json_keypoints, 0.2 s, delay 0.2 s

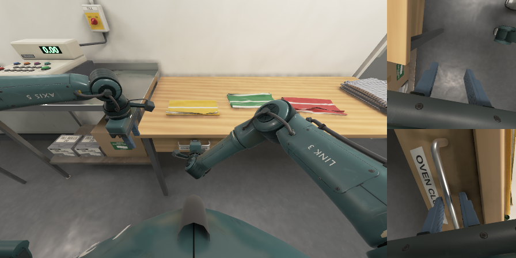R 558 -7 749, 89 0 -45, 45 -1 89, 26. L 435 211 930, 8 1 -100, -100 0 -8, 45. Base. Head 0 43. Camera 112 0 1280, 73 0 -68, 0 -100 0
{"right": {"points": [450.6, -7.3, 803.0, 547.6, -7.2, 728.6, 568.3, -7.6, 770.2]}, "left": {"points": [425.0, 210.5, 1049.4, 402.4, 211.2, 927.1, 467.3, 211.3, 932.5]}, "base": [0.0, 0.0, 0.000], "head": [0.001, 0.752]}

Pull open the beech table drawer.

{"right": {"points": [450.5, -7.3, 803.0, 553.4, -7.2, 740.4, 562.3, -7.4, 758.3]}, "left": {"points": [425.0, 210.5, 1049.3, 402.3, 211.2, 927.1, 467.3, 211.3, 932.4]}, "base": [0.2, 0.0, 0.000]}
